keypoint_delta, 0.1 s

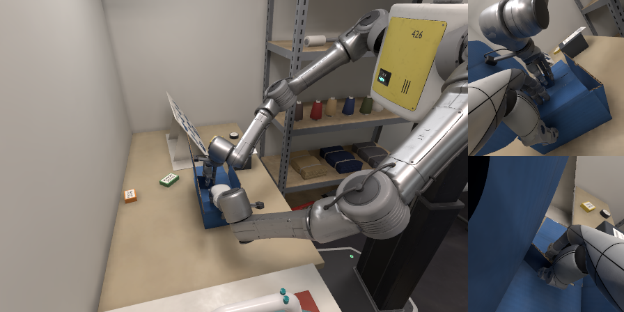R -117 663 887, -13 98 -13, -22 10 97, 0, tips 18 45 133, 26 61 137, 6 56 134, -12 51 130. L -47 629 695, -16 95 29, 29 32 -90, 54, tips 13 -18 134, 25 -87 135, 6 -89 135, -11 -84 132. Base. Camera 700, 0 51 86, 100 0 0

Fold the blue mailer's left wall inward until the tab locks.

R500506499502500498502500498t503519492i496481493m500497499r500498499 L500509517508498471505519466t501497500i500499500m500499500r500506500 B500500500
